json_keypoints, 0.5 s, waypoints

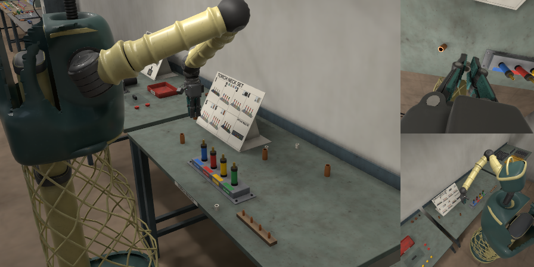R 518 53 195, 0 0 -100, 5 -100 0, 12. Base. Camera -44 -1700 957, 29 86 -43, 94 -34 -5
{"arm": {"points": [517.6, 52.9, 314.9, 517.1, 69.0, 194.9, 518.5, 37.3, 194.9]}, "base": [0.0, 0.0, 0.000]}

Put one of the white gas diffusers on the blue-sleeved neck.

{"arm": {"points": [496.2, -114.1, 304.1, 495.6, -101.0, 184.0, 496.8, -128.4, 184.1]}}
